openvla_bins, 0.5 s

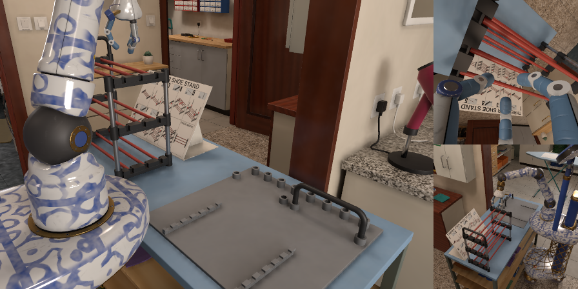R -286 -310 1045, -18 78 60, -67 -54 51, 38, tips 0 -27 147, 23 14 146, -23 13 146. Base. Camera 1366, 2 -92 -40

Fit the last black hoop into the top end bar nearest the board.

204 182 104 115 164 149 67 128 128 128 128 128 128 128 128 128 128 128 128
